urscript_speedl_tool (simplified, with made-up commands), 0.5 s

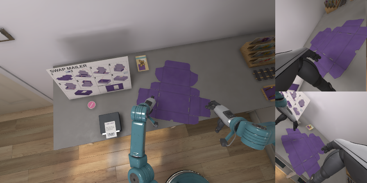R 350 733 152, 0 100 0, -21 0 98, 96, tips 15 -12 123, 21 106 124, 4 106 125. L 71 893 234, 0 100 -9, -43 -8 -90, 96, tips 15 12 123, 21 -106 124, 4 -106 125. Base. Camera 1812, 0 93 36, 100 0 0

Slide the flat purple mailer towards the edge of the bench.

right: speedl(in_tool([0.000, 0.000, 0.000, 0.00, 0.00, 0.00]), a=5)
right: rq_move(0)
right: set_thumb([0.000, 0.000, 0.000])
right: set_index([0.000, 0.000, 0.000])
right: set_middle([0.000, 0.000, 0.000])
left: speedl(in_tool([0.000, -0.012, -0.005, -0.02, -0.06, 0.04]), a=5)
left: rq_move(0)
left: set_thumb([0.000, 0.000, 0.000])
left: set_index([0.000, 0.000, 0.000])
left: set_middle([0.000, 0.000, 0.000])
set_base([0.000, 0.000, 0.000])
